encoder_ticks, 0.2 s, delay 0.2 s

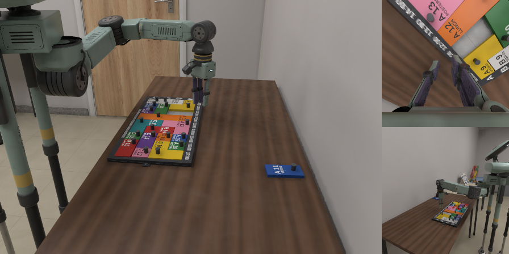R joints -74 101 83 110 77 93 113, 664 144 77, 0 0 -100, -51 86 0, 28. Torso joints 548. Base. Camera 452 -954 517, 14 89 -44, 99 -15 1
1204,3198,2997,3297,2926,3101,3332,28,548,0,0,2048

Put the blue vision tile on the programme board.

1391,3211,3021,3230,2923,3087,3216,28,548,0,0,2048
